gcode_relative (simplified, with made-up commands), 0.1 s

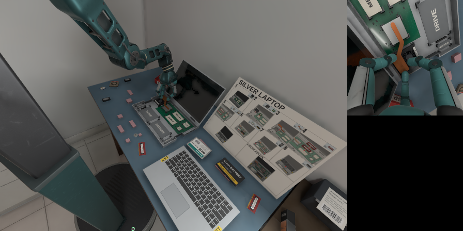R 462 -42 838, -26 8 -96, -15 98 12, 37, tips 0 -31 152, 13 7 147, -30 17 153. Base. Camera -140 -401 1419, 63 29 -72, 49 -87 8

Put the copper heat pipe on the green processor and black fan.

G91 G1 X0.1 Y0.2 Z-1.4 A0.2 B-0.1 C0.0 S22.2
